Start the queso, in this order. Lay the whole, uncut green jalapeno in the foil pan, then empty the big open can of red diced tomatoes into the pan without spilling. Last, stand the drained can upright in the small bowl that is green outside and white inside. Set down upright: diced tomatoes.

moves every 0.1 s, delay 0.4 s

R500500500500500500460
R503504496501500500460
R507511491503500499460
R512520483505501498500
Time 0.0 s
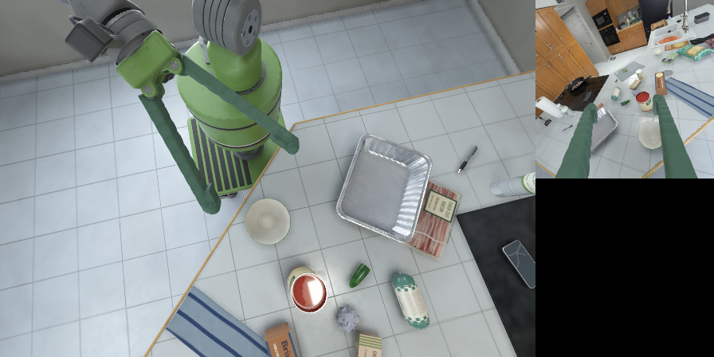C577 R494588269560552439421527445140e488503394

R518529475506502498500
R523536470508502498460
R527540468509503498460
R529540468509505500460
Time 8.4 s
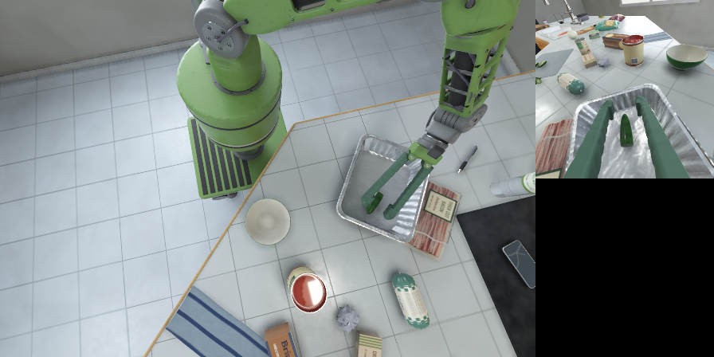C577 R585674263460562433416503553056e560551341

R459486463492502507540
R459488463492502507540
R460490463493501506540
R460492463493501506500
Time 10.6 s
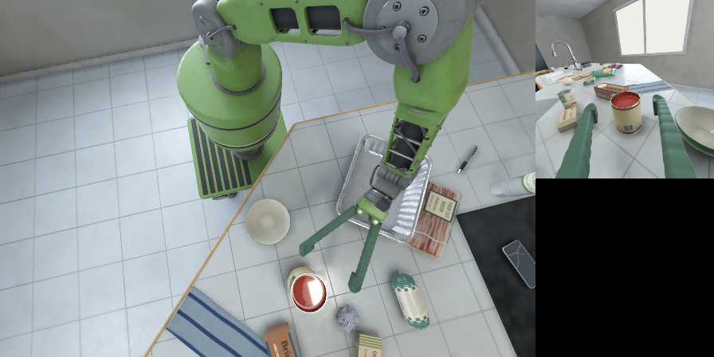C577 R539660220446530421418500557139e546553315

R485513479500499500460
R489506484500499500460
R493504490500499500460
R497501496
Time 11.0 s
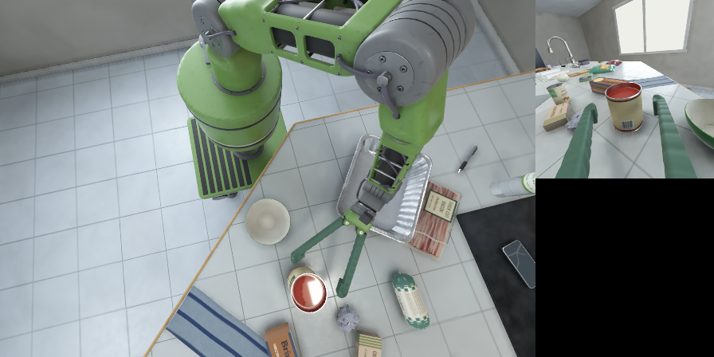C577 R533675212445529422418500558139e546564306

R500499499500500500460
R500499500500500500460
R500500500500500500465
hold
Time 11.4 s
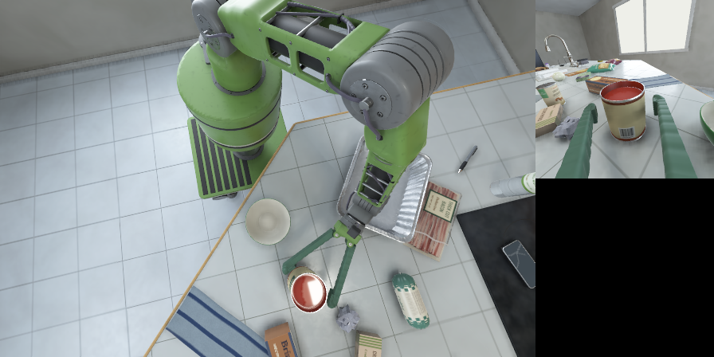C577 R527679204445529421418500557138e543568301

hold
hold
hold
R501498501
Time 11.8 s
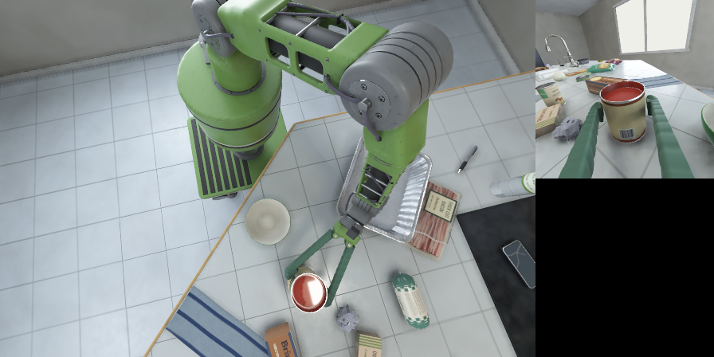C577 R527679204445529421418500557105e543568300

R502495502
R504489504
R506484508499499500500
R511480516
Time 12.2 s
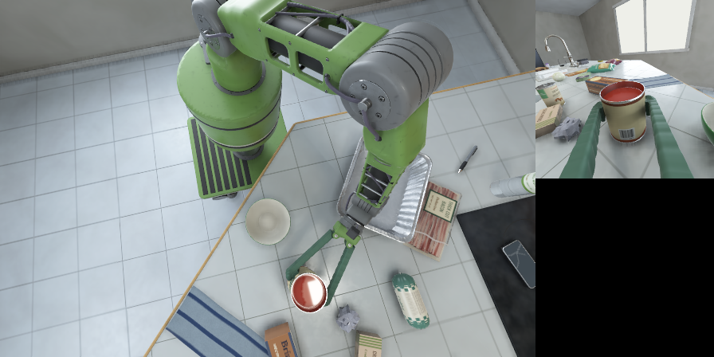C577 R527679204445529421418500557100e543568300

R518476524500499500500
R524476531500499500500
R526479536499498500500
R527482538499498501500
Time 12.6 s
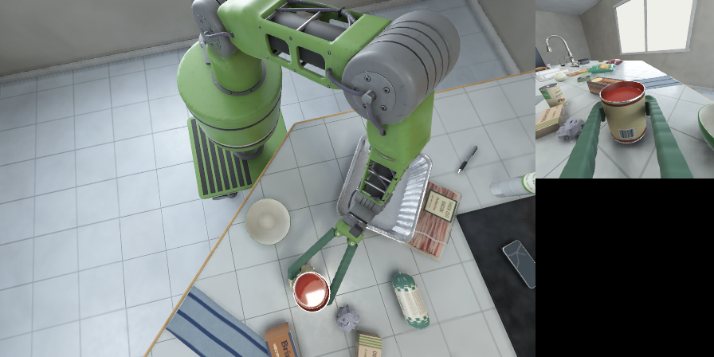C577 R529675206446530421417500556100e543565303

R527483539500498501500
R528484539500498500500
R528485539499497500500
R528487540499497500500
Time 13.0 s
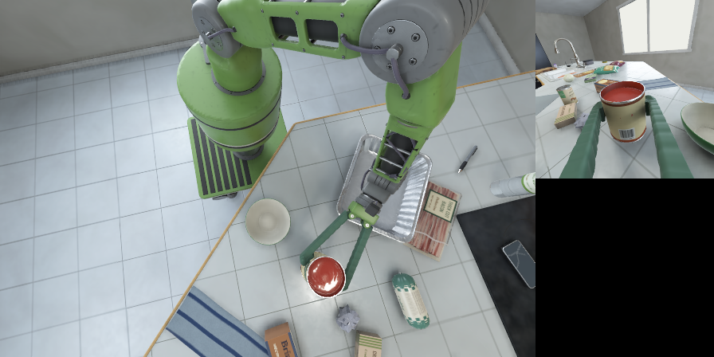C577 R539666219449530419416500554100e547555313

R527489541500497500500
R527492541500497501500
R527494541500497501500
R528496541500496500500
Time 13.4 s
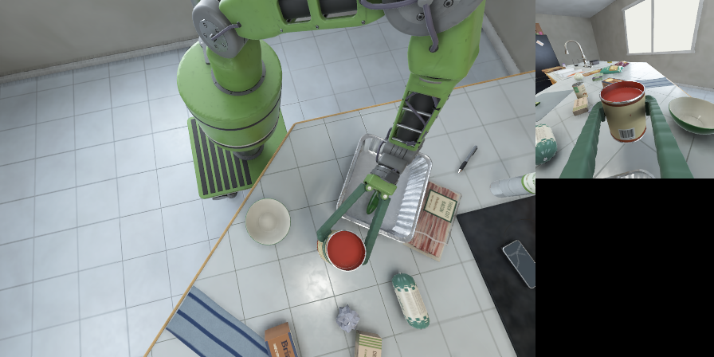C577 R551660237453530417413500550100e553549327

R528497542499496500500
R527498542499496500500
R527500542500496500500
R526501543500496500500
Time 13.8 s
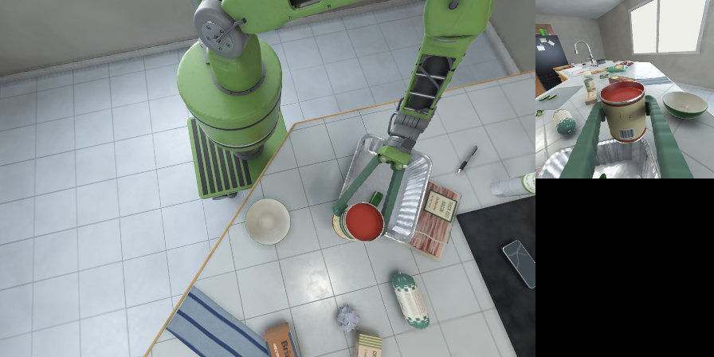C577 R563657255457530415411500545100e557547341

R525502543500496500500
R524503542500495500500
R522503541500495500500
R518503536500496500500
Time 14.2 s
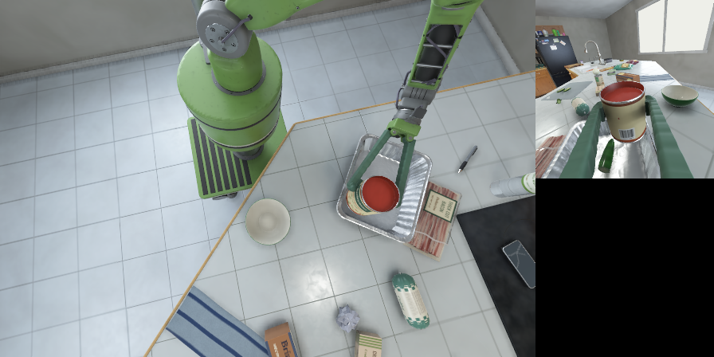C577 R576656273463529412408500539100e562547355

R514503529500497500500
R509503520
R505502513500499500500
R503500506
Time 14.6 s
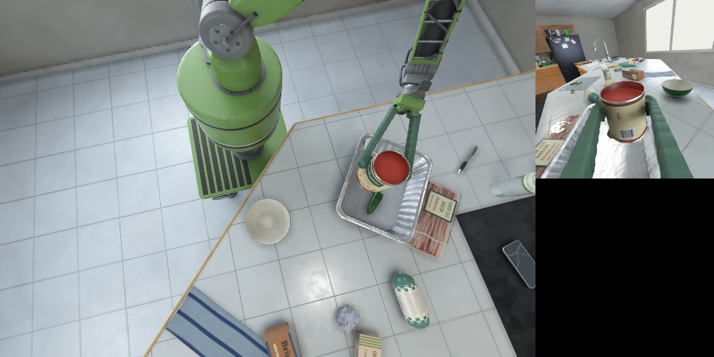C577 R586658292469529409405500532100e565549369

hold
hold
R499498501
hold
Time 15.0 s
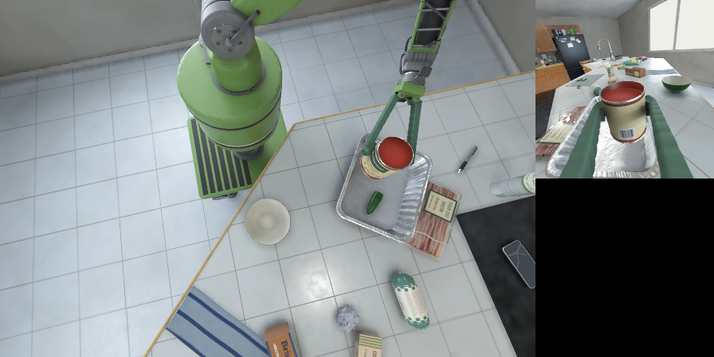C577 R591660302472529409404500529100e566552376

hold
hold
hold
hold
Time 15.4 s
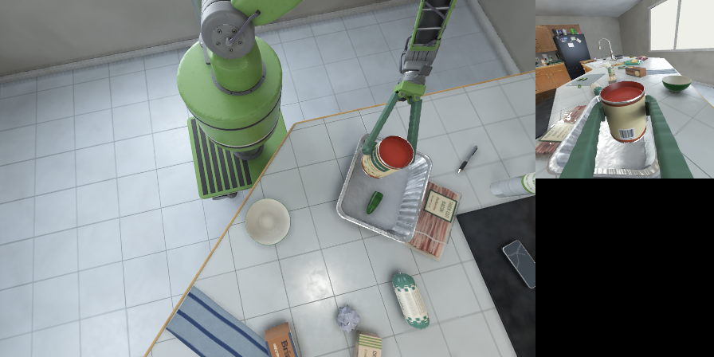C577 R591660302472529409404500529100e566552376

hold
hold
R499497501501499501500
R498496502504498503500
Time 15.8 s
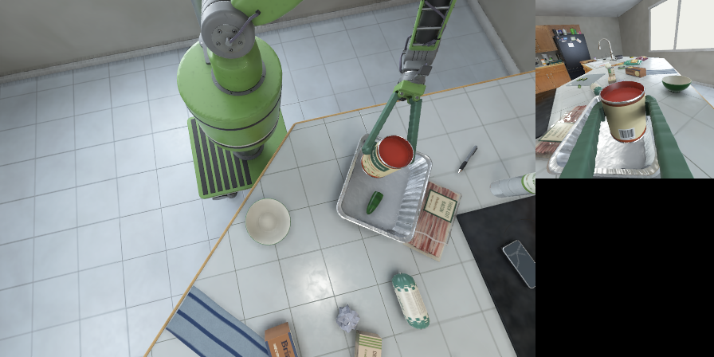C577 R591660302472529408404500529100e566552376

R495494503507498505500
R493494504509498507500
R492494504510497509500
R492493503511496510500
